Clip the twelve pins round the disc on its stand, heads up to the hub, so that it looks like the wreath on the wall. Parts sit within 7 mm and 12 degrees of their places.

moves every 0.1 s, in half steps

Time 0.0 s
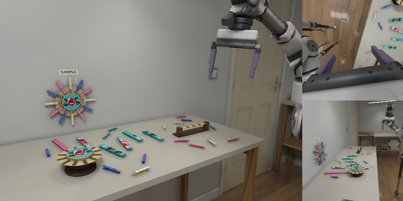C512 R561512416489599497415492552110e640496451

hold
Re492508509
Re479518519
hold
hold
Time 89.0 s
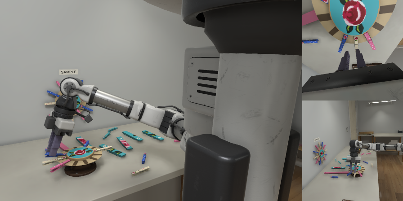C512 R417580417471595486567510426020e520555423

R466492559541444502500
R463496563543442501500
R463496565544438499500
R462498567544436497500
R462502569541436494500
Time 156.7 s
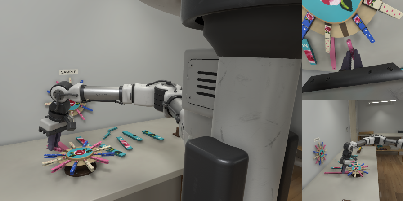C512 R408586439472595512460500408009e514532423

R500502500500500500500
R500500500
hold
R502500500
R504500499
R506500500
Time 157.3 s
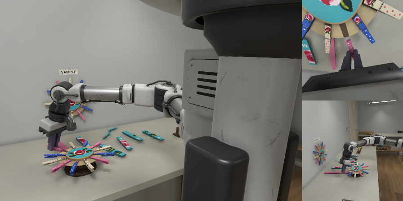C512 R408587438472595512460500408009e514532423

R506500500
R506500500
R509500496
R509498496
R511498497
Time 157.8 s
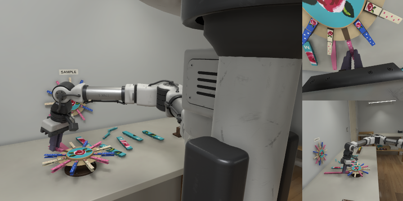C512 R410587438472595512460500408009e516532423

R511500497
R510502494e510510502
R510500494e508506502
R510500494
R516500496
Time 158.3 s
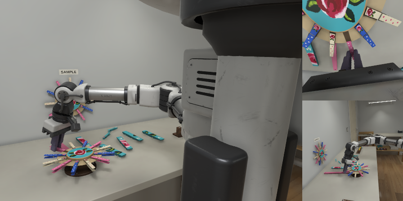C512 R412586437471595513460500408009e519533424

R518500494
R522502493
R518500492
R514500493
R514500493
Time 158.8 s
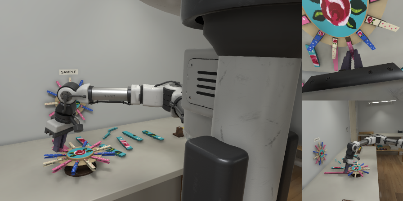C512 R415587436471595513460500408009e521532424

R518500494
R518500494
R514500495
hold
hold
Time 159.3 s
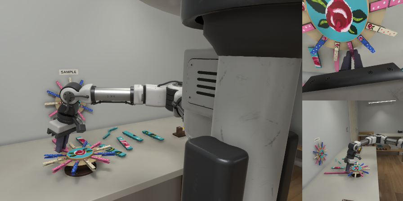C512 R417587435472595512460500408009e524532424

hold
R500500500500500500500
hold
hold
hold
R500500500500500500511
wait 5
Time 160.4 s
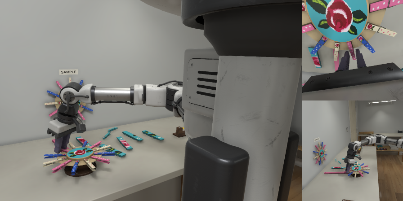C512 R417587435472595512460500408020e524532424

R502470500499500498520
R500440498
R487412493
R467408483
R440416474500500500500
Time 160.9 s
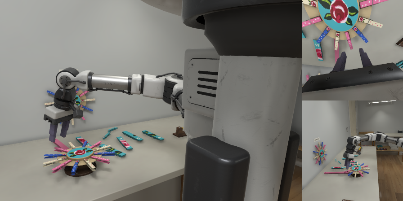C512 R415572434473595512460500408040e520525423

R422430468
R410446463
R413460461
R424474466
R439482474
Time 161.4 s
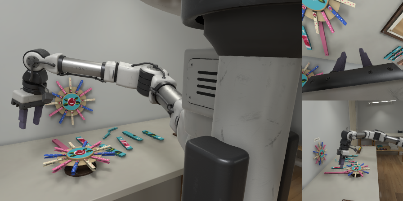C512 R396560426473596512460500408040e499518416

R462490486
hold
R500500502
hold
hold
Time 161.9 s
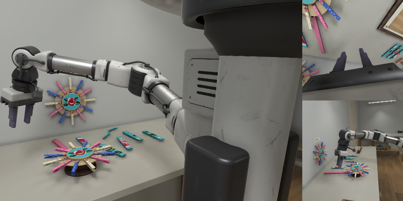C512 R390558423473595512460500408040e495517414

hold
hold
hold
hold
hold
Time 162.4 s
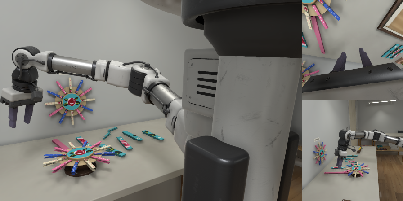C512 R390558423473595512460500408040e495518414

hold
hold
hold
hold
hold
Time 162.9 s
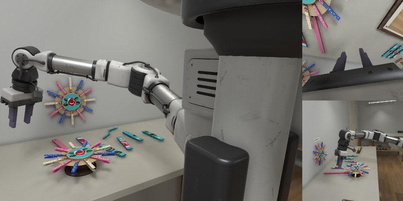C512 R390558423473595512460500408040e495518414

done
